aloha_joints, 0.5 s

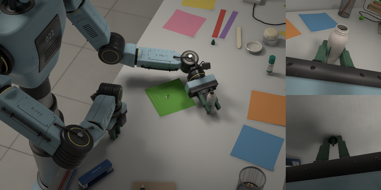R joints 66 11 -107 104 -119 76 -72, 287 14 16, 0 1 -100, 13 99 1, 21. L joints 21 7 15 62 -106 62 -87, 583 232 41, 68 -68 -29, -71 -70 -1, 30. Torso joints 297. Camera 799 -902 1324, -27 63 -73, 93 37 -3
[0.372, 0.124, 0.269, 1.088, -1.847, 1.079, -1.520, 0.27, 1.153, 0.193, -1.864, 1.816, -2.077, 1.332, -1.263, 0.19, 0.297]

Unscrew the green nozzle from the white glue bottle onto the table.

[0.372, 0.123, 0.270, 1.083, -1.845, 1.077, -1.528, 0.56, 1.147, 0.193, -1.870, 1.809, -2.085, 1.324, -1.264, 0.38, 0.296]
